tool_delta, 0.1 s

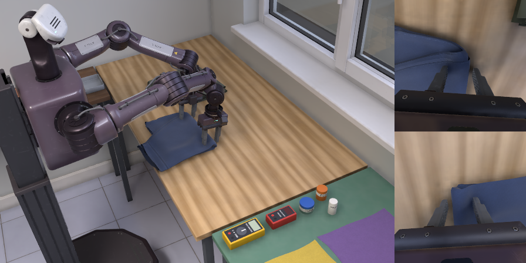R -32 1114 1382, -15 99 -9, -86 -17 -47, 47. L -128 1113 1564, -15 99 -8, 86 17 48, 47. Base. Camera 1136, -5 61 79, 100 8 0

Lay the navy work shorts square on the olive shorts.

R501500503 L500500503
